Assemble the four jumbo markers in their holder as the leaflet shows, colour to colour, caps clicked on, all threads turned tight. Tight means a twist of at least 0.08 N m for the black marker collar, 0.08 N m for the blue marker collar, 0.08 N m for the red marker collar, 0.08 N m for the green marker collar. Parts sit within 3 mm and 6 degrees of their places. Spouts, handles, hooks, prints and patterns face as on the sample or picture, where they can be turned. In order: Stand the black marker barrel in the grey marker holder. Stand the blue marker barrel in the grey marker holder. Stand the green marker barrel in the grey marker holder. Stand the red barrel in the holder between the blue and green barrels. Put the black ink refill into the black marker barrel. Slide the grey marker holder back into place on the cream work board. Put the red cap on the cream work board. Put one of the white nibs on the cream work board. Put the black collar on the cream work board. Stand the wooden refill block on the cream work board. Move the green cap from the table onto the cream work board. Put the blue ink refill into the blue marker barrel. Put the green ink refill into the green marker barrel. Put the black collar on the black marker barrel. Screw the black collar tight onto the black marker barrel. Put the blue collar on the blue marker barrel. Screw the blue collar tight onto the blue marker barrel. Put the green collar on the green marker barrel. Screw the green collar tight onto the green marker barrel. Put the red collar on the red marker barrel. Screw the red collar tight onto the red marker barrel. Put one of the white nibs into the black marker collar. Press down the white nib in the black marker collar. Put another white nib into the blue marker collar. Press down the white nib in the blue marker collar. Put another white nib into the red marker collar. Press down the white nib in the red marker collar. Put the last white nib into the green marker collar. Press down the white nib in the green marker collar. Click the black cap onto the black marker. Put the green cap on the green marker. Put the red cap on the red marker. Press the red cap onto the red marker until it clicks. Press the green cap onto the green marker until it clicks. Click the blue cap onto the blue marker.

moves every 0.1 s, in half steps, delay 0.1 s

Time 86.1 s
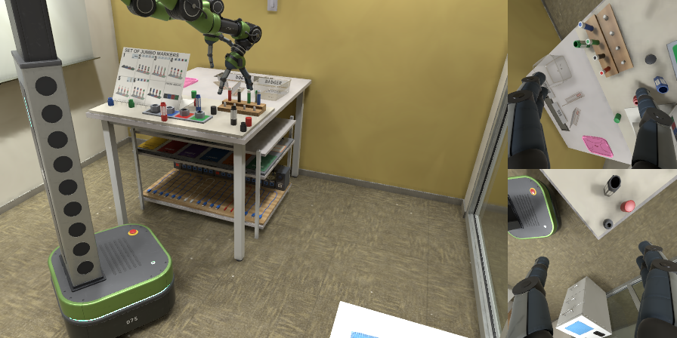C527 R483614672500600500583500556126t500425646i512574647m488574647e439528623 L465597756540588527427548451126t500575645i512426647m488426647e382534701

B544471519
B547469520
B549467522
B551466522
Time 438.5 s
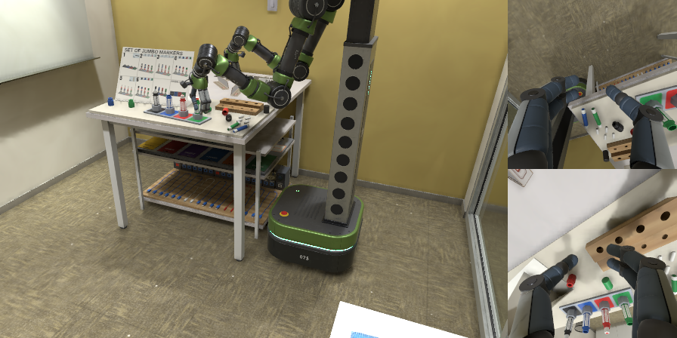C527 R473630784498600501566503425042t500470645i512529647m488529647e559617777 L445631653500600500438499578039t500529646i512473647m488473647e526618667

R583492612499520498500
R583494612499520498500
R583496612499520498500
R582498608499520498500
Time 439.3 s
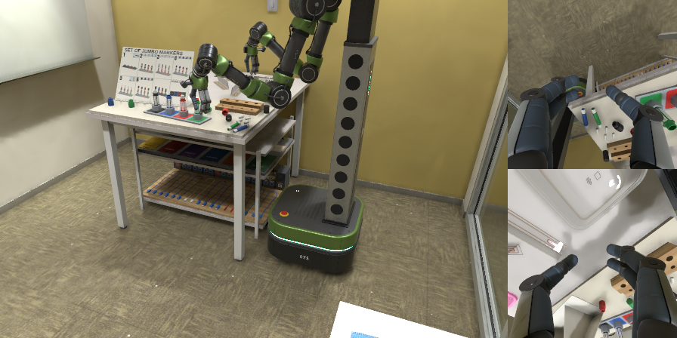C527 R498628818499600500548500412042t500470645i512529647m488529647e575622785 L445631653500600500438499578039t500529646i512473647m488473647e525618667

hold
hold
hold
hold
hold
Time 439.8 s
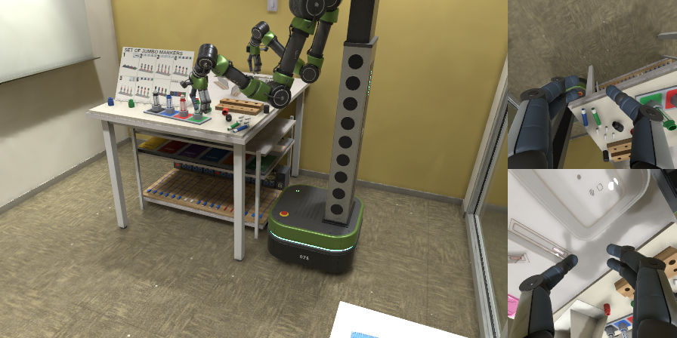C527 R501628821500600500545500411042t500470645i512529647m488529647e577622786 L445631653500600500438499578039t500529646i512473647m488473647e525618667

hold
R502496501 L502494501
R502488501e498488501 L502486501e498488501
R502474501e500474500 L502472501e498474501
R502458501e500458500 L502458499e498458501
R502444499e496448501 L502444499e496448499
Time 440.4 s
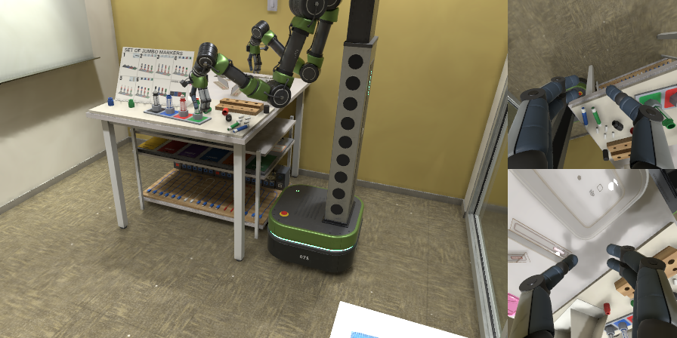C527 R501627821500600500545500411042t500470645i512529647m488529647e577621786 L445629653500600500438500578039t500529646i512473647m488473647e525617667

R502436499e492444502 L502434499e493444498
R502434499e492444502 L502432501e493444498
R502438501e494444502 L502438501e496444499
R502442501e498444501 L502442501e498444501
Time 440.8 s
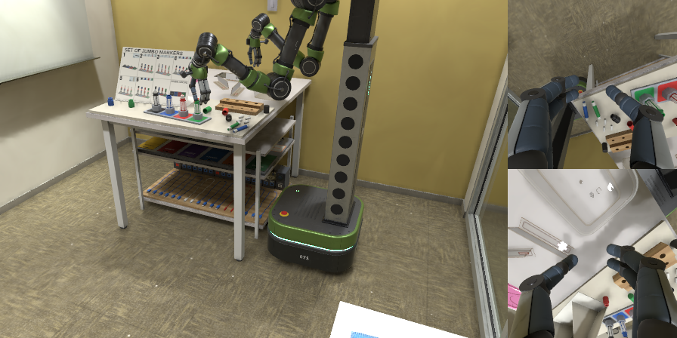C527 R501617821500600500545500411042t500470645i512529647m488529647e576612786 L445619653500600500438499578039t500529646i512473647m488473647e525608667

R502444501e500444500 L502444501e498444501
R502444501e500444500 L502444501e498444501
R502446501e500444500 L502444501e498444501
R502446501e500444500 L502444499e498444501
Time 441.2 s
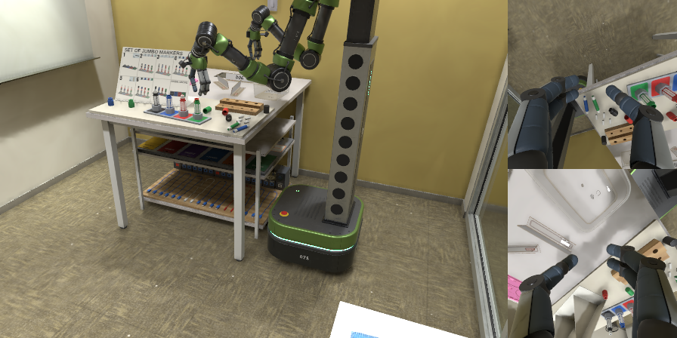C527 R501608821500600500545500411042t500470645i512529647m488529647e576603786 L445610653500600500438500578039t500529646i512473647m488473647e525599667

R502444499e500444500 L502442499e498444501
R502444499e500444500 L502442499e498444501
R502444499e500444500 L502442501e498444501
R502446501e500444500 L504444501e500444500
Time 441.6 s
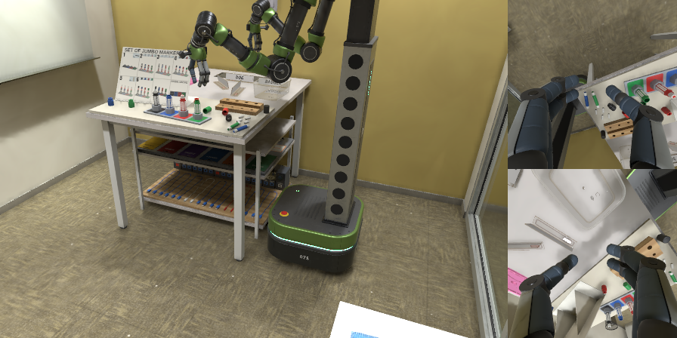C527 R501599821500600500545500411042t500470645i512529647m488529647e576594786 L445601653500600500438500578039t500529646i512473647m488473647e525590666

R502448501e502444499 L504448501e501446502
R504458501e508446498 L502458501e505446503
R504470501e506460498 L502470501e503460503
hold
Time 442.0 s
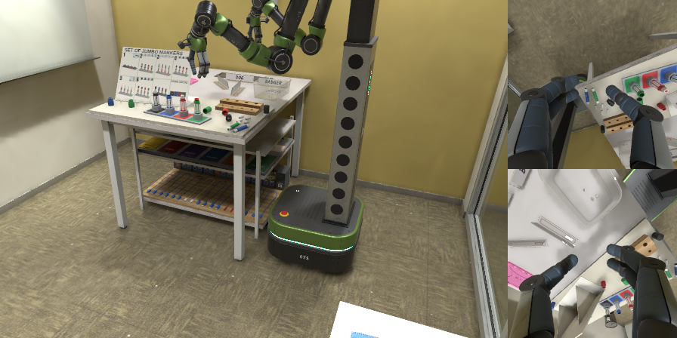C527 R501590821500600500545500411042t500470645i512529647m488529647e576585786 L445592653500600500438500578039t500529646i512473647m488473647e525581667

hold
hold
hold
B499501499
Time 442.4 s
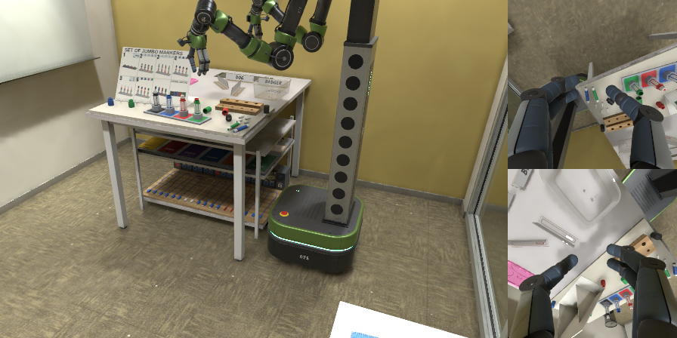C527 R501589821500600500545500411042t500470645i512529647m488529647e577582786 L445591653500600500438500578039t500529646i512473647m488473647e526578667

R502498499 B497504495
B493510488
L503498497 B489516481
L505500495500500500500 B486522475
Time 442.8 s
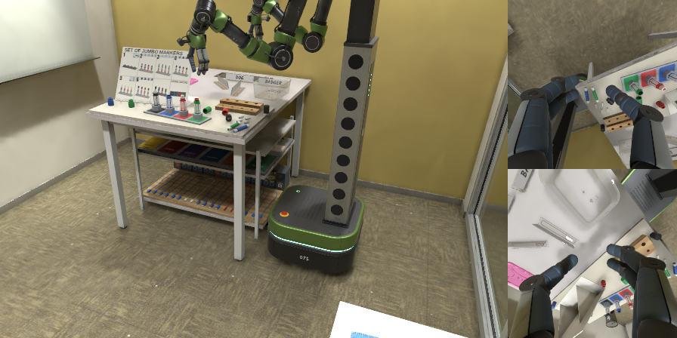C527 R503589821500600500544500410042t500470645i512529647m488529647e579582784 L444591654500600500439500579039t500529646i512473647m488473647e525578666

L504500493 B483527470
B479533464
B476538457
B474542452
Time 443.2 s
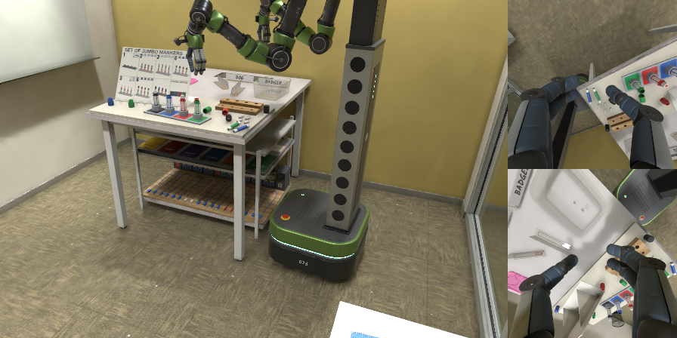C527 R515589815500600500536500407042t500470645i512529647m488529647e587582772 L442591654500600500446500584039t500529646i512473647m488473647e523578659

B472546447
B469550443
B467554439
B465557436
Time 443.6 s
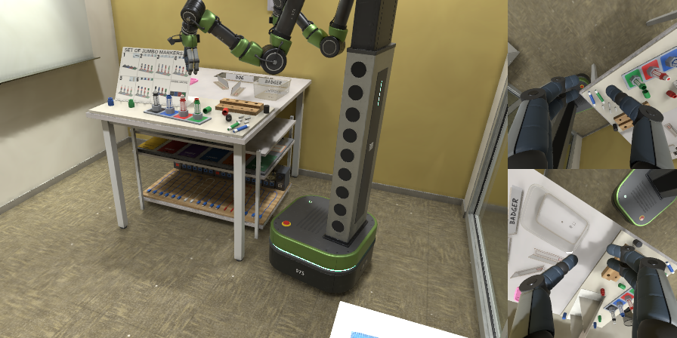C527 R534589804500600500521500402042t500470645i512529647m488529647e598582750 L437591656500600500460500592039t500529646i512473647m488473647e518578648

B464559434
B464561431
B463563430
B462564428
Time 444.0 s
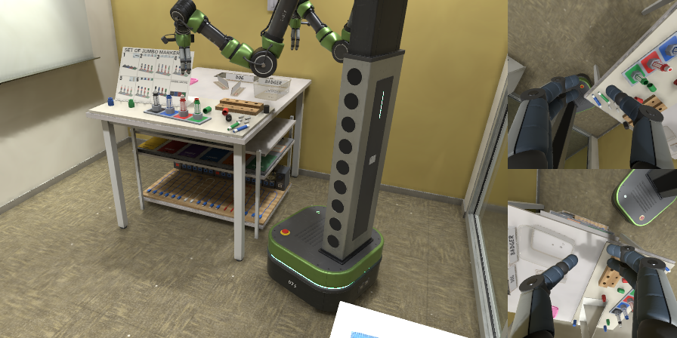C527 R555588784500600500501500400042t500470645i512529647m488529647e607582719 L431591658500600500479500598039t500529646i512473647m488473647e509578635

B462564428
B462563428
B463562430
B463561431
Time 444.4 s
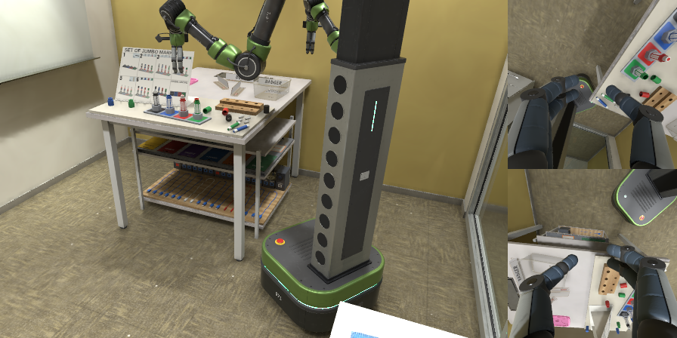C527 R573588759500600500480500402042t500470645i512529647m488529647e610582685 L424591662500600500500500600039t500529646i512473647m488473647e496578623

B464560433
B466557436
B468554439
B469550443
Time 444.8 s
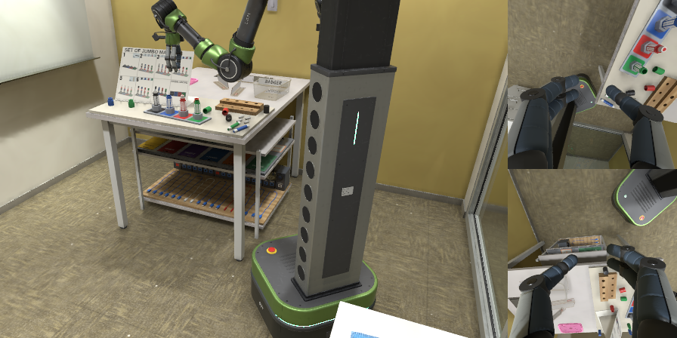C527 R584588733500600500461500408042t500470645i512529647m488529647e606582652 L420591667500600500520500598039t500529646i512473647m488473647e482578615

L502498501 B471546447
B474542452
B476538457
B479533463
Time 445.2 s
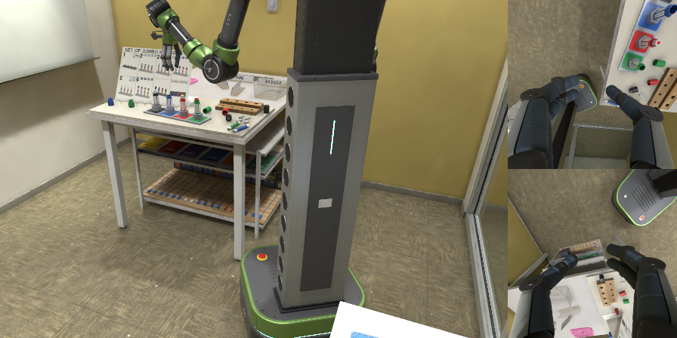C527 R590588711500600500447500415042t500470645i512529647m488529647e599582628 L417591672500600500535500594039t500529646i512473647m488473647e470578611

B482527469
B486521475
B489516481
B493511488
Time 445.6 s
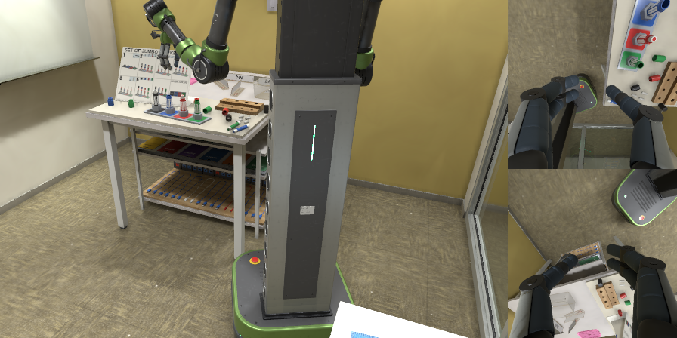C527 R591588697500600500439500421042t500470645i512529647m488529647e592582613 L415591675500600500544500590039t500529646i512473647m488473647e462578609

B497505494
B500503496
B500508493
B500516487
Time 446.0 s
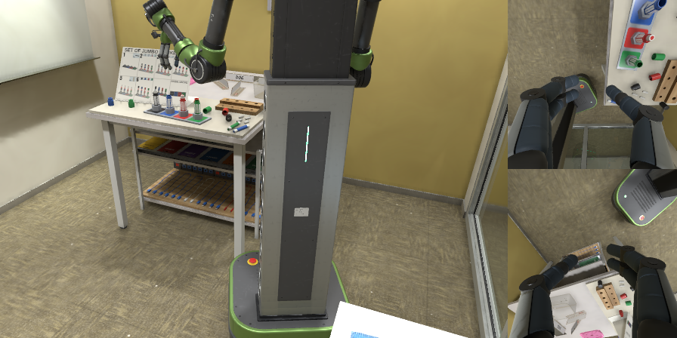C527 R591588694500600500437500422042t500470645i512529647m488529647e590582610 L415591676500600500546500589039t500529646i512473647m488473647e460578609

B500523481
B500530475
B500537469
B500543463
